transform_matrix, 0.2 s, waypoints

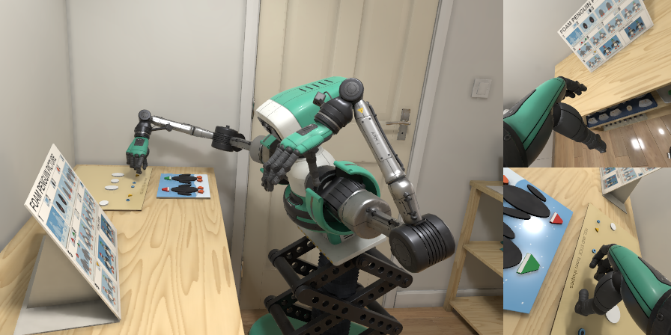R 588 -494 33, 0 0 -100, 34 94 0, 27, tips 16 18 107, 16 76 107, 6 44 74, -10 40 66, -21 39 59. L 338 331 273, 1 0 -100, -100 1 -1, 96, tips 15 12 123, 21 -106 124, 4 -106 125, -13 -107 122, -28 -104 102. Base. Camera 710 1105 561, -32 -90 -29, -95 32 7
right matrix: -0.939 0.343 -0.003 0.588 0.343 0.939 -0.003 -0.494 0.001 -0.004 -1.000 0.033; gripper: 0.027; thumb: 0.016 0.018 0.107; index: 0.016 0.076 0.107; middle: 0.006 0.044 0.074; ring: -0.010 0.040 0.066; little: -0.021 0.039 0.059
left matrix: -0.006 -1.000 0.011 0.338 -1.000 0.006 -0.001 0.331 0.001 -0.011 -1.000 0.273; gripper: 0.096; thumb: 0.015 0.012 0.123; index: 0.021 -0.106 0.124; middle: 0.004 -0.106 0.125; ring: -0.013 -0.107 0.122; little: -0.028 -0.104 0.102
base: 0.000 0.000 0.000

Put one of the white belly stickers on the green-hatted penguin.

right matrix: -0.939 0.343 -0.004 0.589 0.343 0.939 -0.003 -0.494 0.003 -0.004 -1.000 0.032; index: 0.016 0.077 0.108
left matrix: 0.001 -1.000 -0.001 0.339 -1.000 -0.001 0.000 0.330 0.000 0.001 -1.000 0.273
base: 0.058 -0.038 -0.002
